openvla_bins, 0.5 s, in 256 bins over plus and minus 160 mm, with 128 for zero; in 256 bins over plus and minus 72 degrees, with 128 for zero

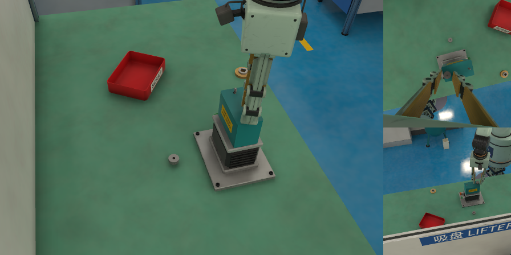R 118 -44 764, -4 68 73, 12 -72 68, 38. Base. Camera 732, 3 -68 -73

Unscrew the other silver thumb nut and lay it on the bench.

128 132 132 128 128 128 0 128 128 128
